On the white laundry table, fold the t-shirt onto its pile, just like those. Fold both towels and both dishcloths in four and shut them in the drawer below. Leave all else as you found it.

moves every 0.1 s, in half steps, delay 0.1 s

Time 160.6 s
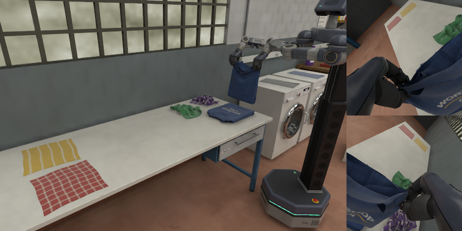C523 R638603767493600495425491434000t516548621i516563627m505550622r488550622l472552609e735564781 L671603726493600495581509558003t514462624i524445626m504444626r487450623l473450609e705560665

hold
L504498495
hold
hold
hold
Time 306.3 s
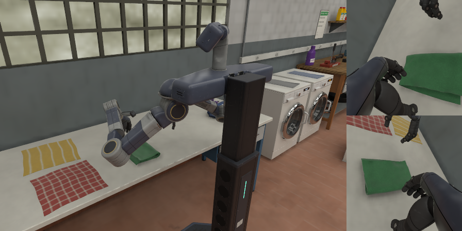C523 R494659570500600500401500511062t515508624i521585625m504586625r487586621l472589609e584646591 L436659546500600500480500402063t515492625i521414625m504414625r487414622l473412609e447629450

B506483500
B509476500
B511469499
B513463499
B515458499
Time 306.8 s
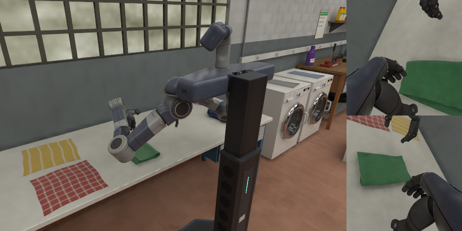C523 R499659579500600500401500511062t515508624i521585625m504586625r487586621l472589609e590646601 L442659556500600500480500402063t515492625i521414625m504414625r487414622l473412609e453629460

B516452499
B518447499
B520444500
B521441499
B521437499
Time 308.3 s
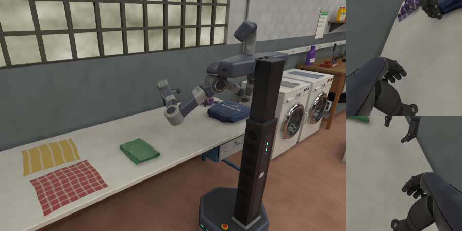C523 R556659668500600500401500512062t515508624i521585625m504585625r487586621l472589609e645646689 L497659645499600500479500402063t515492625i521414625m504414625r487414622l473412609e507629548

B515456499
B513461500
B511467500
B509474499
B507481499
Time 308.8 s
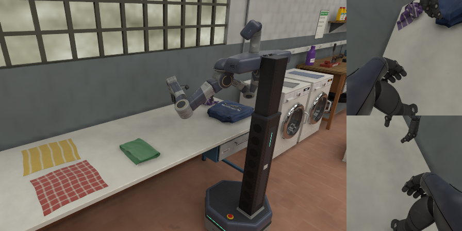C523 R569659690500600500401500512062t515508624i521585625m504585625r487586621l472589609e659646710 L511659667499600500479500402063t515492625i521414625m504414625r487414622l473412609e520629570

B505487500
hold
hold
hold
hold
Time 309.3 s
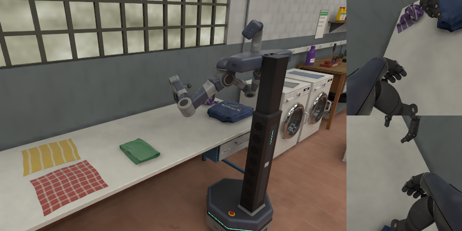C523 R573659695500600500401500512062t515508624i521585625m504585625r487586621l472589609e662646715 L514659672499600500479500402063t515492625i521414625m504414625r487414622l473412609e524629575

hold
hold
hold
hold
hold
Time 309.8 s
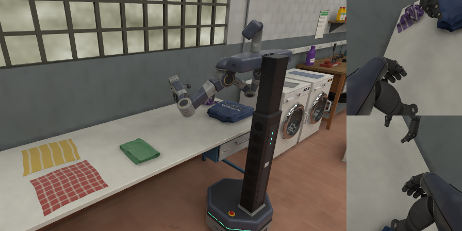C523 R572659695500600500401500512062t515508624i521585625m504585625r487586621l472589609e662646715 L514659672500600500479500402063t515492625i521414625m504414625r487414622l473412609e524629575

R501492537500506500500l500499500 L513486502500494500500t500499500i500501500m500501500
R500484577500512500500t500501500r500499500l500498500 L525472506500488500500m500501500r500501500l500501500
R501482593500514500500t500505500i500497500m500499500 L531466509500486500500t500495500i500503500m500501500
R500482592500514500500t500502500i500498500m500498500r500498500l500499500 L531468509500484500500t500498500i500502500m500502500r500502500
R499482590501514502500t500504500i500498500 L530468507500484500500t500496500i500502500l500501500
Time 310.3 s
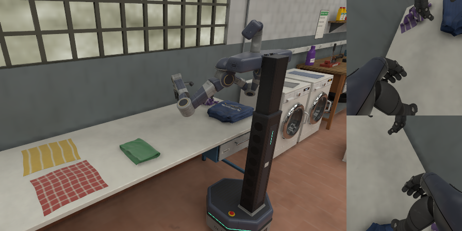C523 R572657708501600500402501519060t515510624i521585625m504585625r487586621l473587609e664644718 L518654673500600500486500401060t515490625i521415625m504415625r487415622l473413609e523628576

R497480588501514502500t499500500m499500500r500498500l500499500e506474525 L529468506500486500500t500501500m501500500
R499480587500514500500t500499500m500499500 L529468506500486500500t500501500m500501500r500501500
R500482589500514500500t499500500l500499500 L529468508500486500500t499500500r500501500l500501500
R499482590501514502500t500499500i500499500m500498500 L529468508500486500500
R499482590503514501500i500499500m500499500r500499500l500499500 L529470506500486500500r500501500l500501500
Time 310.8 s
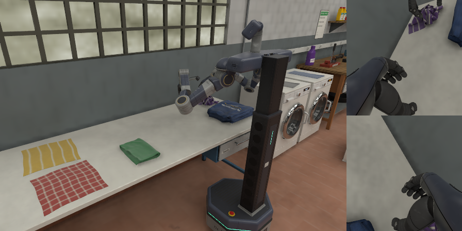C523 R571652733500600499405501532057t515511624i521583625m504583625r487583621l473585609e665637724 L525645675500600500501500400057t515489625i521417625m504417625r487416622l473415609e520625578

R499482587502514499500t501505500i500498500m500499500 L529468506500486500500t501495500i500503500m500501500r500501500e483478518
R499482587500514500500t501500500i501500500r500498500l500499500 L529468506500486500500t501499500i500502500m500502500r500502500l500501500e480474524
R499480587501514502500t500504500i500498500m500498500 L529468506500486500500t501496500i500502500e482476528
R499480587503514501500t499500500i500499500m500499500l500499500 L527468507500486500500t500501500m500501500l500501500
R500482589503512501500t500505500i500497500m500499500 L527468507500484500500m500501500
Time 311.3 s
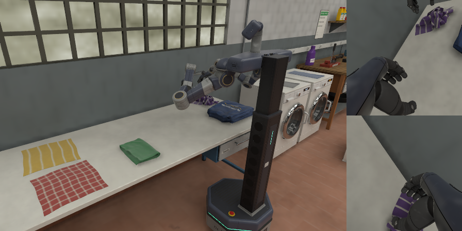C523 R570647758500600499410501544053t515513624i521582625m504582625r487582621l473584609e662629729 L533637677500600500514500401052t515486625i521419625m504419625r488418622l473416609e515620584

R499484583501512502500t500499500i500499500m500499500 L527472507500486500500
R500488549 L516482504500492500500
Ri500501500e497488507
L502498496
L502498496
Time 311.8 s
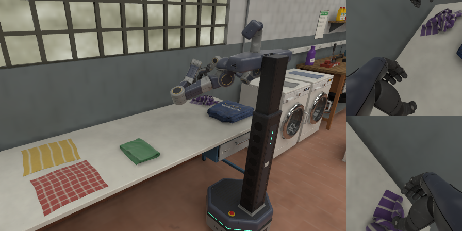C523 R570644775500600500414500551051t515514624i521580625m504580625r487581621l473583609e658622733 L538631679500600500524500403052t515487625i521420625m504419625r488419622l473417609e512615590

R502500496500502500500
R502500499
R502504499 L502504499
R502514499e498512501 L502514499e498512501
R502528499e498530501 L502528499e498528501
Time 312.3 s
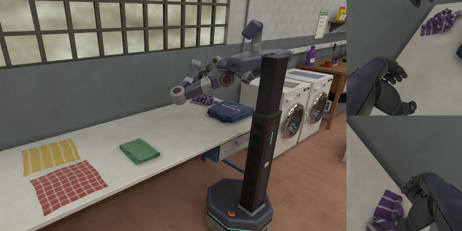C523 R570644775500600500415500552052t515514624i521580625m504580625r487581621l473583609e658622733 L538632679500600500524500403052t515487625i521420625m504419625r488419622l473417609e512616590

R502540499e497540499 L502542499e500542500
R501548497e499544498 L502548499e503548498
R502546499e499542498 L502546499e502546499
R502538499e497540499 L502540499e500540500
R502536499e497538499 L501538497e500540500
